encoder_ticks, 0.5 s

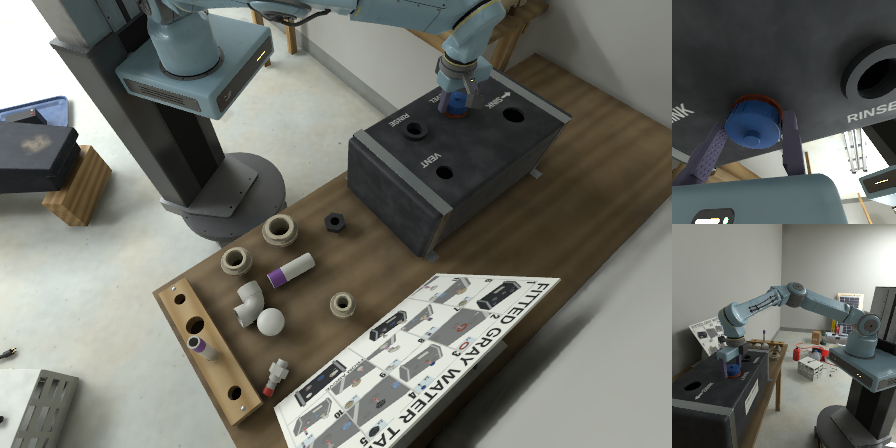R joints 23 68 59 65 150 -89 100, 717 15 192, 0 0 -100, -68 -73 0, 65. Torso joints 527. Camera 732 -649 729, -20 47 -86, 93 37 -1
2309,2824,2723,2782,3751,1040,3183,65,527

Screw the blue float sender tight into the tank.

2292,2921,2871,2640,3675,883,2548,65,527
